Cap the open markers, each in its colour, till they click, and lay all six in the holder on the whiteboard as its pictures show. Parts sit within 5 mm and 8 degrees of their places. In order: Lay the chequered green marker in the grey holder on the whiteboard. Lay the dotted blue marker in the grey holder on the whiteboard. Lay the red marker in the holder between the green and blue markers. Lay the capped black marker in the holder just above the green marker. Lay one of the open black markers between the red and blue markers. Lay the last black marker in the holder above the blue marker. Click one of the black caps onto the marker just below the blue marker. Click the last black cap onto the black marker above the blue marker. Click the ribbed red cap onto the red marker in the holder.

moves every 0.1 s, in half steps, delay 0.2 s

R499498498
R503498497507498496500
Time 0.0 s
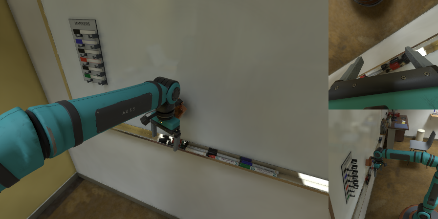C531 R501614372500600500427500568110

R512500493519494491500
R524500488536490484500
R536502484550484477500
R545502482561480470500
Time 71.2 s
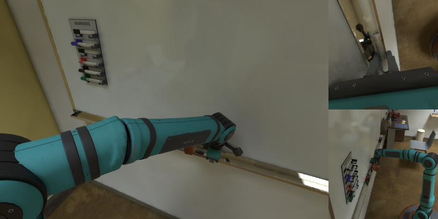C531 R555639375511596527463529412020

R496440493
R488416490502500499500
R462404493514500494500
R430416498526500489500
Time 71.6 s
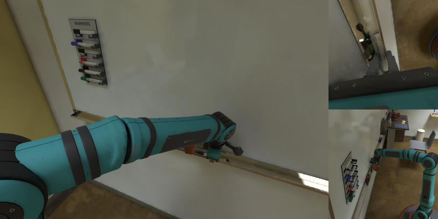C531 R555638375511596526463528412020

R405424505534500485500
R391420508536500485500
R386418512536500485500
R385418516533500489500
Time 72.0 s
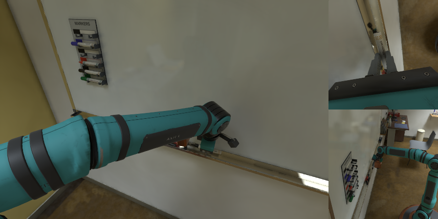C531 R545622374516591538465541416015

R384420518530500490500
R386422521526498491500
R384422524524498490500
R383424528519498491500
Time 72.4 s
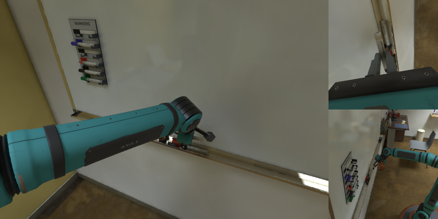C531 R525608377524580555469560426015

R383424530516500494500
R384426533514500496500
R384426535511498497500
R385428537511498497500
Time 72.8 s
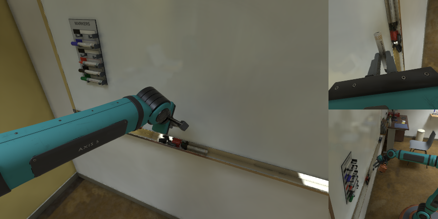C531 R508596381527572563472569433015

R384430541
R385432543
R385432545504498499500
R386432546504498499500
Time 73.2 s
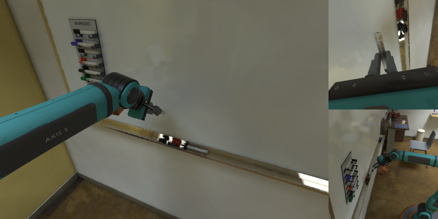C531 R485582389529567568474574438015

R386432548507500498500
R385432550507500496500
R385434552509500496500
R386432554514498496500
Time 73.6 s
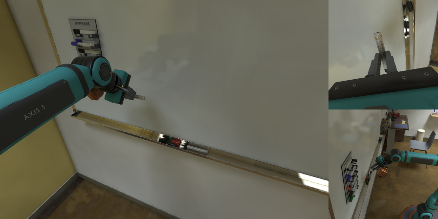C531 R467572396529565570475576440015

R386432554516498494500
R387432557519498493500
R389432559521498492500
R390432562526498489500
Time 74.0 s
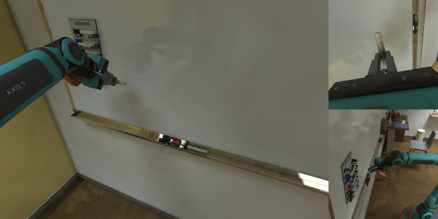C531 R445559407532559574477581446015

R392434564531498488500
R393434565533498487500
R403440559533500487500
R418448553533500487500
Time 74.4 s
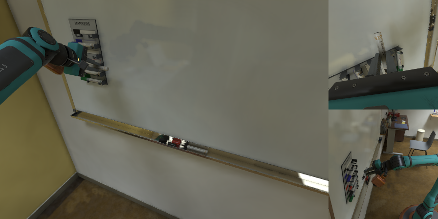C531 R426547418535546582482589457015

R438460540526500489500
R459472527519498491500
R477482514512498495500
hold
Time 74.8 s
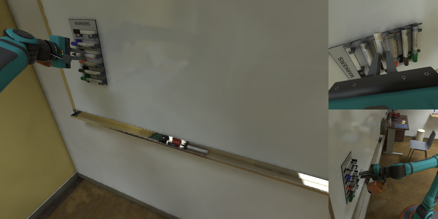C531 R411538429538527588489596475015

hold
hold
hold
hold
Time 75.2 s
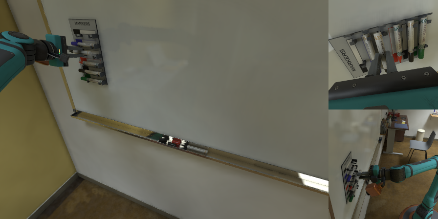C531 R408537431537522590492598479015

R501498496
R502498494
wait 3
R507498512
R513500527
R520500539
